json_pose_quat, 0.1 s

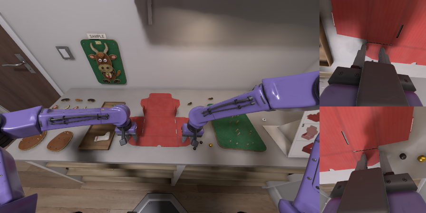R 418 -151 14, 0 7 -100, -2 -100 -7, 36. L 425 158 14, 0 -6 -100, -2 -100 6, 37. Base. Head 0 45. Camera 130 2 562, 71 0 -71, 0 -100 0
{"right": {"position": [0.418, -0.151, 0.014], "rotation": [0.034, -0.999, 0.012, 0.000], "gripper": 0.036}, "left": {"position": [0.425, 0.158, 0.014], "rotation": [0.032, 0.999, -0.011, 0.000], "gripper": 0.037}, "base": [0.000, 0.000, 0.000], "head": [0.000, 0.786]}

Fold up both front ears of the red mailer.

{"right": {"position": [0.419, -0.150, 0.015], "rotation": [0.038, -0.999, 0.012, 0.000], "gripper": 0.035}, "left": {"position": [0.425, 0.150, 0.016], "rotation": [0.040, 0.999, -0.010, 0.000], "gripper": 0.035}, "base": [0.000, 0.000, -0.001]}
